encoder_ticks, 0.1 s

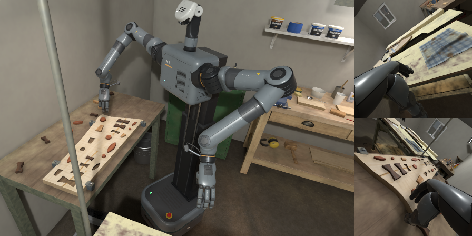R joints -16 105 -31 104 159 -32 -103, 318 -457 909, 0 0 -100, 57 82 0, 39, tips 17 19 124, 26 74 125, 6 75 125, -13 40 67. L joints 62 120 -103 134 -147 52 -67, 322 456 985, 1 0 -100, -60 -80 0, 96, tips 17 13 122, 29 -106 123, 6 -107 125, -18 -107 121. Torso joints 795. Base. Camera 832 809 1725, -57 -62 -54, -77 63 11
1861,3244,1696,3237,3860,1687,872,39,17,19,124,26,74,125,6,75,125,-13,40,67,2751,3411,878,3570,379,2645,1284,96,17,13,122,29,-106,123,6,-107,125,-18,-107,121,795,0,0,2048

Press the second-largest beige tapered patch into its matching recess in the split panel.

1837,3247,1703,3191,3920,1676,851,39,17,19,124,26,74,125,6,75,125,-13,40,67,2751,3411,878,3570,379,2645,1284,96,17,13,122,29,-106,123,6,-107,125,-18,-107,121,795,0,0,2048
